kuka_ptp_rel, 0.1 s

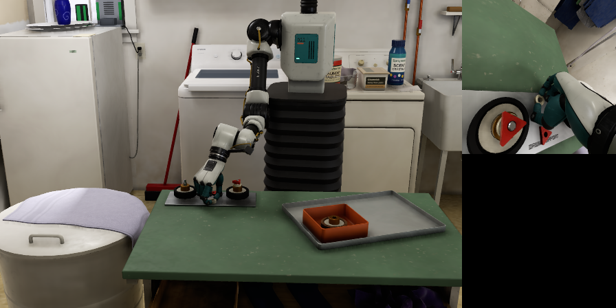R joints 26 -2 68 -17 -60 26, 590 -253 824, 0 0 -100, 93 -37 0, 9, tips 18 29 106, 18 63 107, 6 43 71, -10 41 63, -21 39 57. Torso joints 407. Base. Camera 2097 118 1494, -93 -19 -31, -20 98 -1

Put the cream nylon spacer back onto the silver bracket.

PTP_REL {A1 0.06, A2 -0.02, A3 1.06, A4 0.16, A5 -1.08, A6 -0.36}
GRIP(0.0)
SET_middle({middle_x 0.0, middle_y 0.0, middle_z -1.0})
SET_little({little_x 0.2, little_y 0.5, little_z -1.6})
